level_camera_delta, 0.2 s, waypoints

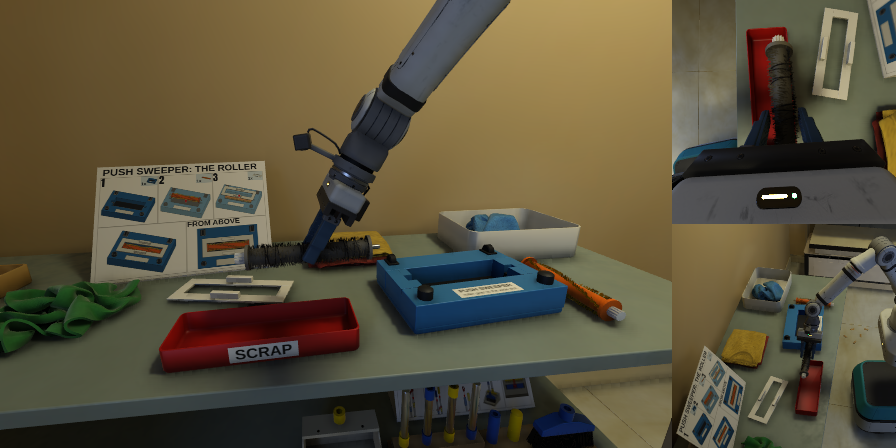R -46 168 457, -50 87 -1, -13 -6 99, 40. Base. Camera 316, -1 27 96, 100 3 0

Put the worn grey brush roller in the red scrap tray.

R452500483501501500461 B500500500
